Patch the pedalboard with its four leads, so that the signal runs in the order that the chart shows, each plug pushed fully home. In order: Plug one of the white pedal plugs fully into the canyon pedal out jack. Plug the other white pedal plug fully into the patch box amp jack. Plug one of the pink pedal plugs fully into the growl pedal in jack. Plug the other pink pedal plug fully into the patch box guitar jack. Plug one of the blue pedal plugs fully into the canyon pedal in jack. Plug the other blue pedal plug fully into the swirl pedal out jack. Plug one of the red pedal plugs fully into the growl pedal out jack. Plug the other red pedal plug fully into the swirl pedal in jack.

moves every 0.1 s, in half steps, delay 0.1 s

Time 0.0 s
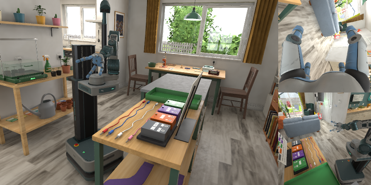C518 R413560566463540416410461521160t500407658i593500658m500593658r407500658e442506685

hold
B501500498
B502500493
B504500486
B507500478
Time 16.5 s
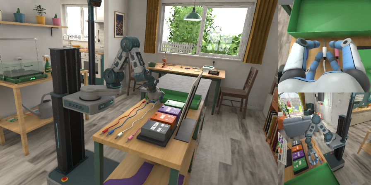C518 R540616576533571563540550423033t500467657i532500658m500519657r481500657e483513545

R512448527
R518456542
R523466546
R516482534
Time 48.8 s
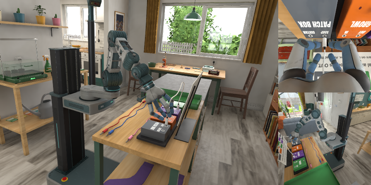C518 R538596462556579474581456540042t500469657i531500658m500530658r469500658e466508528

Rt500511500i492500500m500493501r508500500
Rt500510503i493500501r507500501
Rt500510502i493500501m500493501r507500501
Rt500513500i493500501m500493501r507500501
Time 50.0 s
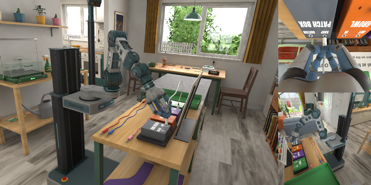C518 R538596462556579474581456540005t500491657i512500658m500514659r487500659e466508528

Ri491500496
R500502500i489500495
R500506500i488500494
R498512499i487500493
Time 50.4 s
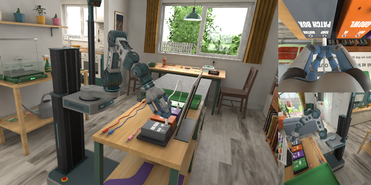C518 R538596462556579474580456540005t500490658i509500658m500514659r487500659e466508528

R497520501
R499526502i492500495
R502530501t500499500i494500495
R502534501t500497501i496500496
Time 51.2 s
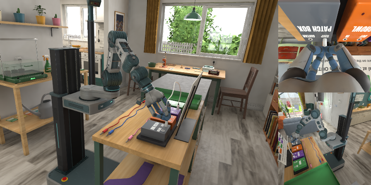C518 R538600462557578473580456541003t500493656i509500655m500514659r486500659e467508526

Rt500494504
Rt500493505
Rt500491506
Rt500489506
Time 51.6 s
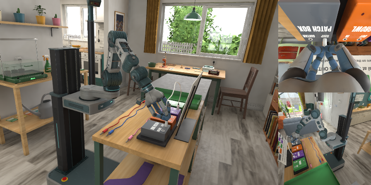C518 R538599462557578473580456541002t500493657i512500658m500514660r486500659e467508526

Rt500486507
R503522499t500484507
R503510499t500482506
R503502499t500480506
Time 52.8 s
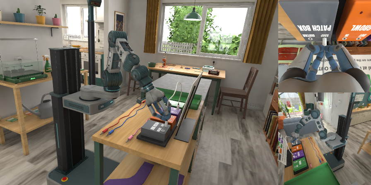C518 R538599462556579474581456540010t500486658i512500658m500515659r485500659e466508527

R495492502t500483499m500522496r478500497
R488486505m500512499r488500500
R479472509m500502501r497500501
R470458513r502500501
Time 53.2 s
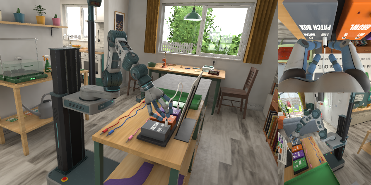C518 R536595463556579474581456540044t500469657i530500658m500533657r467500657e464507530

R462456516498494504500
R458466514491484513500m500499500
R457478508487476520500r501500500
R459486505486472522500
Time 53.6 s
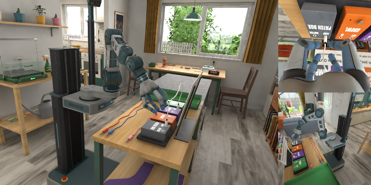C518 R527587466552582474579465550043t500469657i531500658m500531658r469500657e458505537

R460490499486470522500
R462492495486472522500e499500511
R466496495486472522500
R469498494485472524500
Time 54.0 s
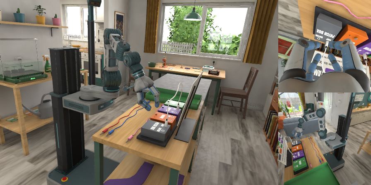C518 R518586466544586476570484570042t500469657i531500658m500531657r470500657e457505540

R469500490483472523500
R471502491484474521500
R473504492486474522500
R474506488486472522500
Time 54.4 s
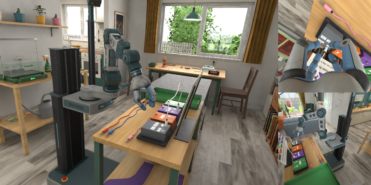C518 R512586464535590473555504584042t500469657i531500658m500531657r470500657e456505541

R475508487484472521500
R477508488484474521500
R479508489486474522500
R481510489486474522500
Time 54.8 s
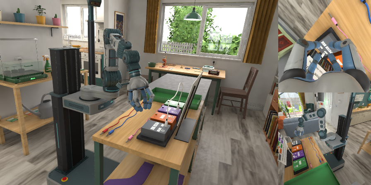C518 R506588461526592470534521592042t500469657i531500658m500531657r470500657e457505541

R481512489484474521500
R482512490483472523500
R483512489483472523500
R486514488484474521500
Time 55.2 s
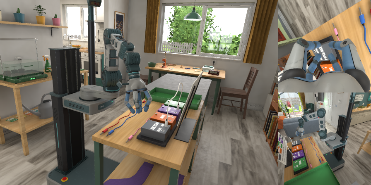C518 R502590458518591463510536593042t500469657i531500658m500531657r470500657e457505541

R487516491484474521500
R487516491484472521500
R487518491484472521500
R488518489484474521500
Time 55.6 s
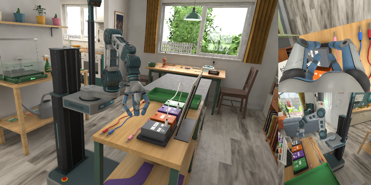C518 R499594456512589456484546588042t500469657i531500658m500531657r470500657e458505540

R491520491486474522500
R492520493487476520500e485500478
R492520493486478517500e463498459
R490522490486476517500e460498448
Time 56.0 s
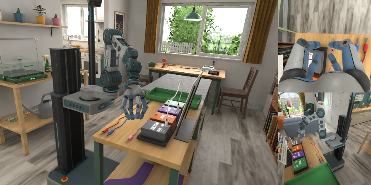C518 R497598454508585448461550577042t500469657i531500658m500531657r470500657e455505536

R490526492487474520500e471500445
R493530496487472520500e483502447
R496534495485472519500e497502451
R497538496484472521500e513504455
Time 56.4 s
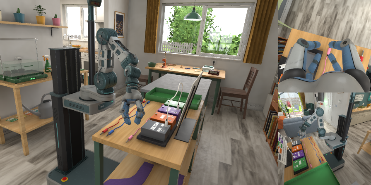C518 R495604452506580441439550562042t500469657i531500658m500531657r470500657e451505524

R498542499484472521500e527508462
R498550499489478517500e539512462
R496554498492486510500e545516463
R498538499e532512479
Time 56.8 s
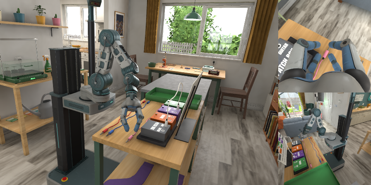C518 R494615451506576435425547546042t500469657i531500658m500531657r470500657e459508516

Re511506492
R501502503
hold
hold
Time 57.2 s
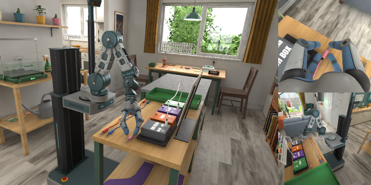C518 R494617451507575435424547546042t500469657i531500658m500531657r470500657e461508515

R500510500
R502520501
R502524501
R502520501500502500500e516512491
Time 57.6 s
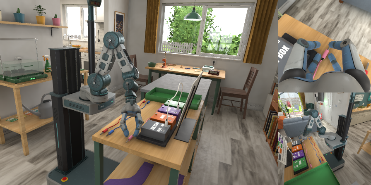C518 R495620451507575435424547546042t500469657i531500658m500531657r470500657e464510514

R496510503500512500500e514512496
R491502504500522500500e517510502
R492502507500528500500e519510503
R492502507500530500500e520512502
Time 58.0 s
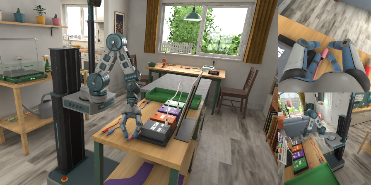C518 R493622452498575434432547556041t500469657i531500658m500530657r470500657e468512513

R490502506502530501500
R490500506501530503500m500502501r499500501
R490500506499530502500
R490500506500530500500m500502501r498500501
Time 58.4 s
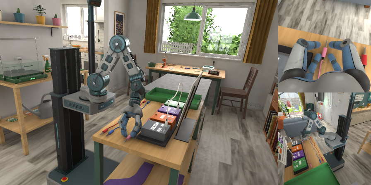C518 R491621454483575437446546570042t500469657i531500658m500530657r470500657e472514514

R488502505500530500500
R491502504500528500500
R495502504499518502500m500502501
R497502501m500503501
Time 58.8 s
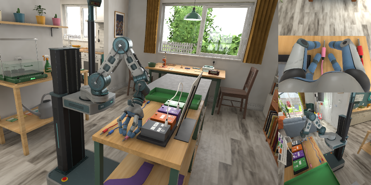C518 R489621455471575441460547579041t500469657i531500658m500530657r470500658e476516514

Rr498500500
hold
Rt500505500i495500500m500497500r504500500
R504504497m500496500
R508506493r504500500
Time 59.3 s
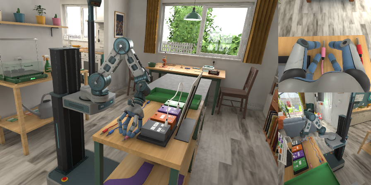C518 R489622455471575441461547579038t500472657i529500658m500529657r471500657e477516514

R507508495t500505498i490500496m500491497r508500497
R504510497t500512495i481500491m500482492r517500492
Rt500500501i501500500m500502501r498500501
R498506499t500496502r494500503
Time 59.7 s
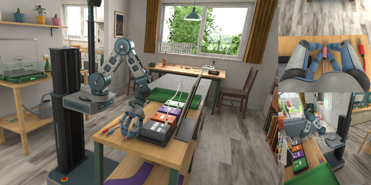C518 R490623454471575441461547579020t500481654i515500653m500520655r480500655e478517513

Rm500507503r493500504
R498506499501500503500m500507503r494500503
Rr493500503
Rt500493500i508500500m500493500r507500500
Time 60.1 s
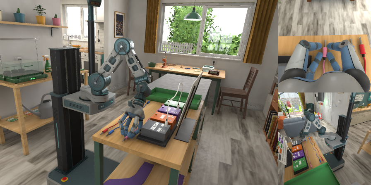C518 R490623454471576441461547579028t500475657i525500657m500522656r478500656e478517513

Rm500489497r512500497
R499506497i506500500r511500497
Rm500492497r508500497
Rr507501497
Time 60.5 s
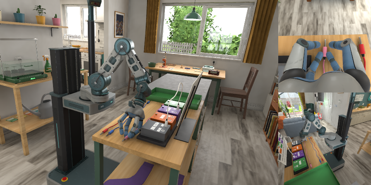C518 R490623454471576442461546580033t500468657i532500657m500520657r481500657e478517513

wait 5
Rm500488496r513500496
Rm500485493r515500493
hold
hold
Rm500486493
hold
hold
hold
hold
R499496497
R499484497
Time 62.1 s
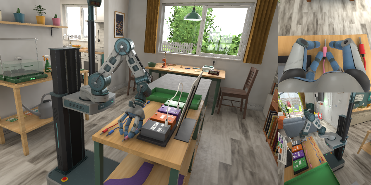C518 R490623454471576442461546580032t500468657i532500657m500519657r481500657e478517513

R499462497
R498446499
R493444487
R488448473
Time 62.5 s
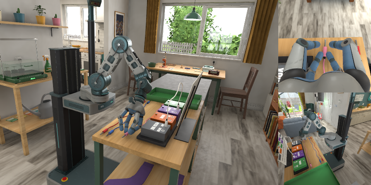C518 R490614454471576441460546579032t500468657i532500657m500519657r481500657e471512514

R480458457
R476468453
R484482466
hold
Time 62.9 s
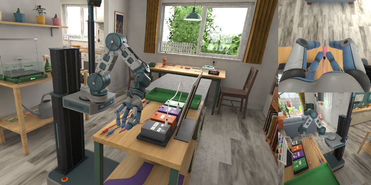C518 R485606445471576442460546580032t500468657i532500657m500519657r481500657e465511511

hold
hold
hold
R524488515504508489500
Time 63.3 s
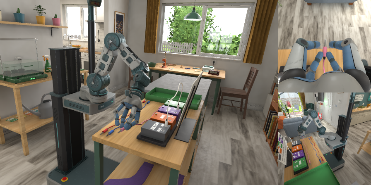C518 R485606444471576442460546579032t500468657i532500657m500519657r481500657e465511512

R545480529511516476500
R551478532513518473500
R545480529514518471500
R539482528514518471500
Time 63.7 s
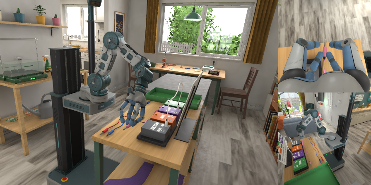C518 R494602450478584450477546586032t500468657i532500657m500519657r481500657e461509514

R533484527514518471500
R532484524515518472500
R530484523515518472500
R527486522514518471500
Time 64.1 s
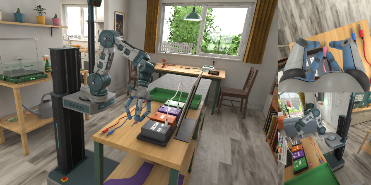C518 R502599456490592461499539592032t500468657i532500657m500519657r481500657e455507514

R524488522514520471500
R523488521515520472500
R523490520515518472500
R523490520515518469500
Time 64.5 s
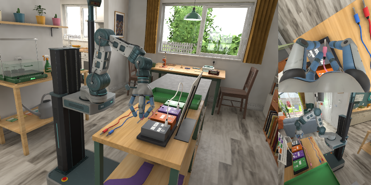C518 R507596461503595469517530594032t500468657i532500657m500519657r481500657e449506515

R522492519515518469500
R521494520514518471500
R521494520514518471500
R521494520514518471500
